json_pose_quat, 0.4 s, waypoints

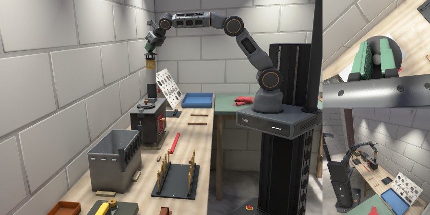R 402 -532 513, 11 -69 -72, -99 -15 0, 16. Base. Camera 1355 753 594, -60 -76 -26, -78 63 -4
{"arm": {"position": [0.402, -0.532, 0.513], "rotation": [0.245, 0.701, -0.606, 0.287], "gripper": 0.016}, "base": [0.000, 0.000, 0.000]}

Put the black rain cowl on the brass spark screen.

{"arm": {"position": [0.402, -0.533, 0.498], "rotation": [0.245, 0.701, -0.606, 0.285], "gripper": 0.006}, "base": [0.000, 0.000, -0.001]}
